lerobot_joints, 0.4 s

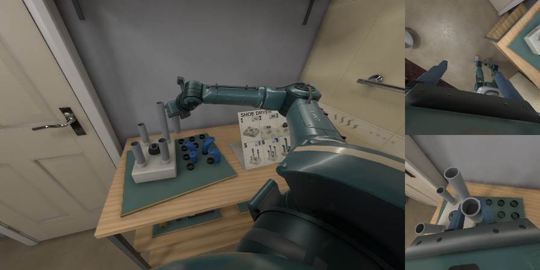R joints 99 65 -95 110 53 -60 -121, 584 -317 278, 77 -5 -64, -6 -100 0, 34. L joints -23 143 40 74 136 -105 20, 435 323 496, 0 0 -100, 0 -100 0, 110. Torso joints 468. Base. Head -41 36. Camera 95 -58 550, 61 -53 -58, -66 -75 0
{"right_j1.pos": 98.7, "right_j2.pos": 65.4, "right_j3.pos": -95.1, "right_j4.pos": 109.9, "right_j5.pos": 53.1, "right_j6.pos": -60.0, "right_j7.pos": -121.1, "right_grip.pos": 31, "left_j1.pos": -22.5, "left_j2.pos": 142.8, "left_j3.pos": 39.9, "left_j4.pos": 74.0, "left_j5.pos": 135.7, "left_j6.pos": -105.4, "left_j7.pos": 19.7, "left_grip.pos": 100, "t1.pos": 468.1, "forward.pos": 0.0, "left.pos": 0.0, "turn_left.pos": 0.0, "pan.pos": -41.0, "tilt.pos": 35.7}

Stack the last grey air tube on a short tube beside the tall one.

{"right_j1.pos": 104.0, "right_j2.pos": 59.7, "right_j3.pos": -91.5, "right_j4.pos": 118.7, "right_j5.pos": 55.7, "right_j6.pos": -73.3, "right_j7.pos": -112.8, "right_grip.pos": 26, "left_j1.pos": -22.5, "left_j2.pos": 142.7, "left_j3.pos": 39.9, "left_j4.pos": 74.3, "left_j5.pos": 135.6, "left_j6.pos": -105.1, "left_j7.pos": 19.8, "left_grip.pos": 100, "t1.pos": 469.4, "forward.pos": 0.0, "left.pos": 0.0, "turn_left.pos": 0.0, "pan.pos": -41.0, "tilt.pos": 35.6}
